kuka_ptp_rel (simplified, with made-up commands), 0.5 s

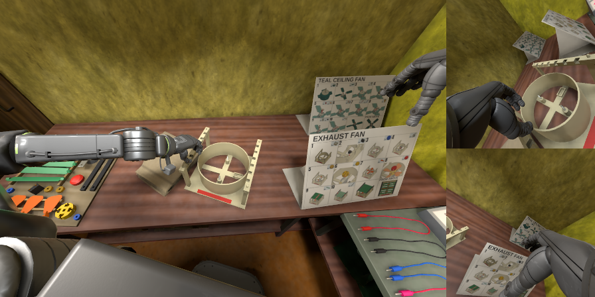R joints -8 132 33 116 109 -61 49, 458 -239 1251, 0 0 -100, 100 0 0, 81, tips 13 -10 103, 18 89 104, 3 90 105, -11 90 102, -24 88 86. L joints 100 79 -116 139 39 -41 56, 431 199 992, 19 -10 -98, -87 45 -21, 30, tips 13 -18 104, 17 -61 105, 4 -61 105, -10 -61 102, -23 -63 92. Torso joints 750. Base. Head 14 49. Camera 128 20 1418, 64 16 -75, 24 -97 0

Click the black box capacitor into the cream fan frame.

R: PTP_REL {A1 0.24, A2 0.53, A3 0.35, A4 0.38, A5 0.18, A6 -0.10, A7 0.64}
L: PTP_REL {A1 0.05, A2 0.99, A3 -0.15, A4 0.20, A5 0.19, A6 0.54, A7 -0.73}
L: GRIP(30.3)
SET_base({forward -6.5, left 11.5, turn_left 2.05})
